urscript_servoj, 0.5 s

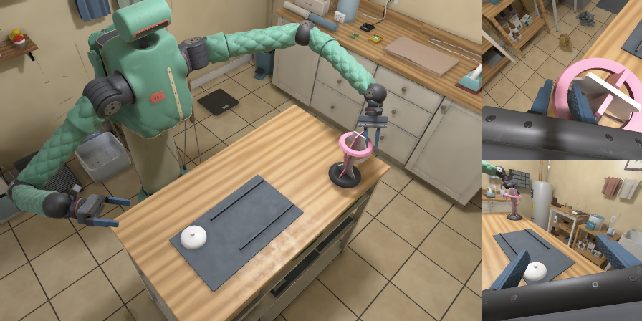R joints -18 53 40 129 109 -47 124, 581 -478 1169, 74 67 -9, 64 -66 40, 110. L joints 103 59 -106 80 -57 50 -59, 957 450 1105, 46 -51 -72, -86 -44 -24, 31. Torso joints 674. Base. Camera 1281 -617 2124, -47 46 -75, 69 72 1
servoj([-0.3077, 0.9206, 0.6941, 2.2583, 1.9027, -0.8162, 2.1684]) # right
rq_move(0) # right
servoj([1.8008, 1.0358, -1.8455, 1.3970, -0.9962, 0.8641, -1.0251]) # left
rq_move(184) # left
set_torso([0.674])
set_base([0.000, 0.000, 0.0000])

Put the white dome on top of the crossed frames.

servoj([-0.3082, 0.9197, 0.6955, 2.2587, 1.9032, -0.8171, 2.1680]) # right
servoj([1.8481, 1.0686, -1.8266, 1.4215, -1.0093, 0.9238, -0.9973]) # left
